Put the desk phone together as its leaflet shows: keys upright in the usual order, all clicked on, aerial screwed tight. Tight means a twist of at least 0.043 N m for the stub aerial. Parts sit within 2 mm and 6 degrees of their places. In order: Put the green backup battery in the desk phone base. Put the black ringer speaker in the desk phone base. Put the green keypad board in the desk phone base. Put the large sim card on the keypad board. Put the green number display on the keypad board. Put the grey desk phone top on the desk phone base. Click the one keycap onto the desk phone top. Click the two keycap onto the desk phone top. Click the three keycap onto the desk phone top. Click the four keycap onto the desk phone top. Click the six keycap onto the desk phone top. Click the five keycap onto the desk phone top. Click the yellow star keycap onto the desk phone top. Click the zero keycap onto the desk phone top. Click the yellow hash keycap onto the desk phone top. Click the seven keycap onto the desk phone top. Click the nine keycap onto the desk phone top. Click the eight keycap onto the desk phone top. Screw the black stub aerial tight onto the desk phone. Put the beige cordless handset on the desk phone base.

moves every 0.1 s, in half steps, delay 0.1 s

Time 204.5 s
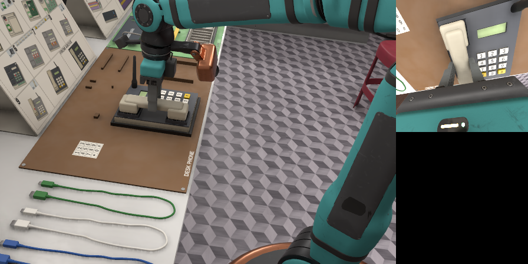C535 R488650485500600500514500599033

hold
hold
R502500500500498500510
hold
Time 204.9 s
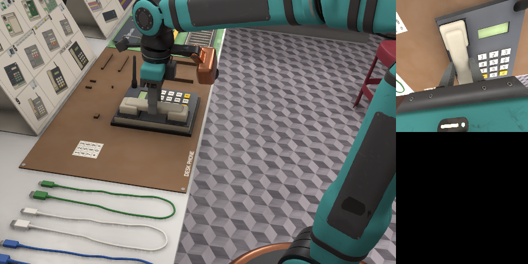C535 R488651485500600500514500599033

R500498500500500500500
hold
hold
R502498498
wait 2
R502478500500500500537
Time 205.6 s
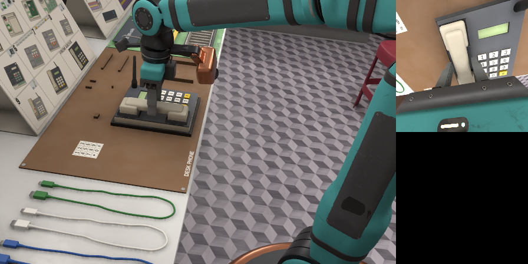C535 R488651485500600500513500599043

R502456500
R502424498
R500400498
R502386498
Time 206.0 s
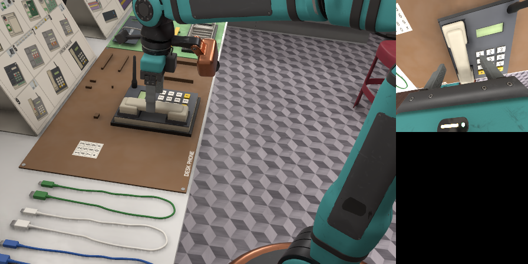C535 R488642485500600500513500599080

R502390500
R502414500
R500442500
R500470498
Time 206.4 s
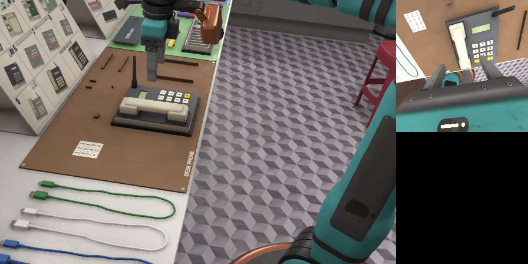C535 R488623485500600500513500599080

hold
hold
hold
hold
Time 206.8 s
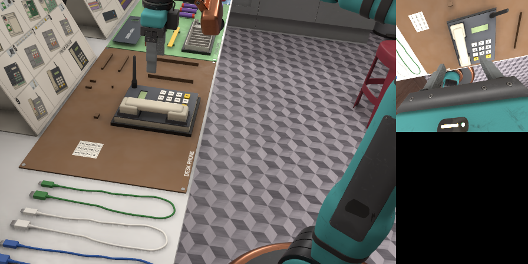C535 R488621485500600500513500599080

hold
hold
hold
hold
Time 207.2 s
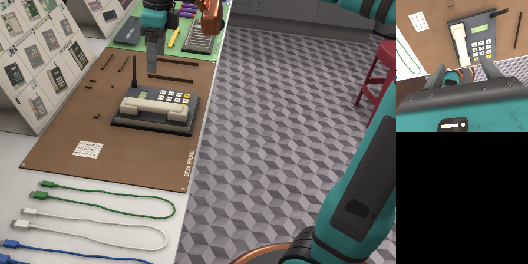C535 R488621485500600500513500599080

hold
hold
hold
hold
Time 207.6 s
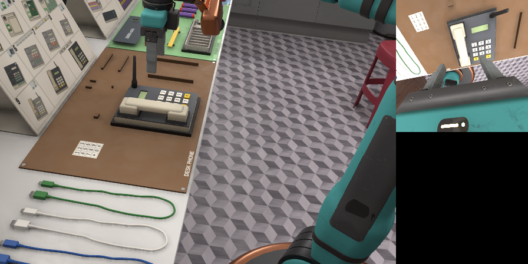C535 R488621485500600500513500599080

done
